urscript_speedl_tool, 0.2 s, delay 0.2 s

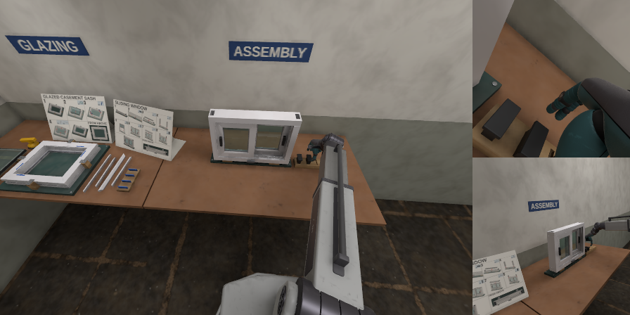R 430 778 727, 0 100 1, 7 -1 100, 66, tips 15 7 122, 24 88 123, 6 88 123, -8 31 78, -18 32 70. Base. Head 5 48. Camera 873, 0 74 67, 100 0 0

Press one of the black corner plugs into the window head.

speedl(in_tool([0.000, -0.001, 0.043, 0.00, -0.02, 0.02]), a=5)
rq_move(74)
set_thumb([0.000, 0.000, 0.000])
set_index([0.000, 0.000, 0.000])
set_middle([0.000, 0.000, 0.000])
set_ring([0.000, 0.000, 0.000])
set_little([0.000, 0.000, 0.000])
set_base([0.000, 0.000, 0.00])
set_head([0.00, 0.00])
